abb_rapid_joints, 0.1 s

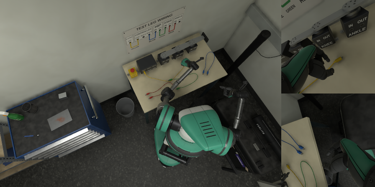R joints 31 28 -9 110 51 -100 119, 522 -156 132, 24 86 -45, 22 -50 -84, 12, tips 15 27 125, 15 67 126, 7 43 74, -10 40 66, -21 39 59. L joints 55 10 -31 67 -5 -93 80, 663 200 58, 13 -8 -99, -52 -85 0, 12, tips 15 -28 125, 15 -66 125, 6 -44 74, -10 -40 66, -22 -39 59. Torso joints 274. Base. Camera -218 203 1620, 27 18 -95, 40 -92 -6
T_ROB_R: MoveAbsJ [30.7,27.5,-8.8,110.0,51.5,-100.1,119.2], vmax, fine, tool0;
T_ROB_R: g_MoveTo 12.4;
T_ROB_R: Set_thumb [14.7,27.4,124.7];
T_ROB_R: Set_index [15.3,66.5,125.7];
T_ROB_R: Set_middle [6.7,43.1,73.6];
T_ROB_R: Set_ring [-9.8,40.4,65.9];
T_ROB_R: Set_little [-21.3,39.0,59.5];
T_ROB_L: MoveAbsJ [55.0,10.1,-31.3,67.2,-4.5,-93.3,79.9], vmax, fine, tool0;
T_ROB_L: g_MoveTo 12.4;
T_ROB_L: Set_thumb [15.4,-27.6,124.7];
T_ROB_L: Set_index [15.0,-66.3,125.4];
T_ROB_L: Set_middle [6.1,-43.6,74.3];
T_ROB_L: Set_ring [-9.7,-39.7,66.0];
T_ROB_L: Set_little [-21.6,-38.8,59.4];
Set_torso [274.0];
Set_base [0.0,0.0,0.0];

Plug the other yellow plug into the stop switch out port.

T_ROB_R: MoveAbsJ [30.7,27.5,-8.8,110.0,51.5,-100.1,119.1], vmax, fine, tool0;
T_ROB_R: g_MoveTo 12.7;
T_ROB_R: Set_thumb [15.0,28.0,124.5];
T_ROB_R: Set_index [15.7,66.2,125.7];
T_ROB_R: Set_middle [6.7,43.2,73.8];
T_ROB_R: Set_ring [-9.9,40.5,66.0];
T_ROB_R: Set_little [-21.0,39.0,59.5];
T_ROB_L: MoveAbsJ [55.7,10.8,-30.2,66.2,-5.4,-93.3,81.2], vmax, fine, tool0;
T_ROB_L: g_MoveTo 12.5;
T_ROB_L: Set_thumb [15.3,-27.6,124.7];
T_ROB_L: Set_index [15.6,-66.4,125.8];
T_ROB_L: Set_middle [5.9,-43.6,74.9];
T_ROB_L: Set_ring [-9.8,-39.7,65.9];
T_ROB_L: Set_little [-20.7,-38.4,59.9];
